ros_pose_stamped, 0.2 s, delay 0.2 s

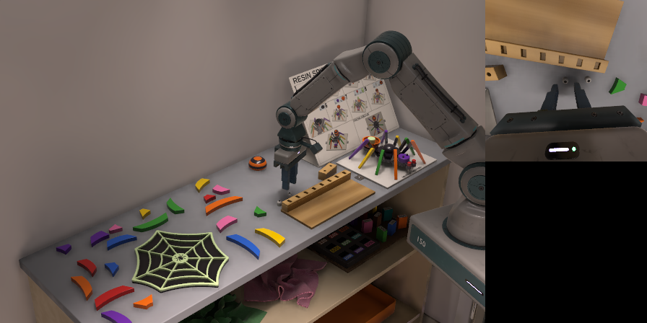R 346 -462 52, 0 0 -100, 85 52 0, 31. Base. Camera 1200 1038 1108, -37 -79 -50, -91 42 0
pose: {position: {x: 0.3461, y: -0.4619, z: 0.0523}, orientation: {x: -0.489, y: -0.872, z: 0.002, w: 0.001}}
gripper: {position: 0.0308}
base: {forward: 0.0000, left: 0.0000, turn_left: 0.000}

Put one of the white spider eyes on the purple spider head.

pose: {position: {x: 0.3437, y: -0.4622, z: 0.0228}, orientation: {x: -0.483, y: -0.875, z: -0.002, w: 0.001}}
gripper: {position: 0.0268}
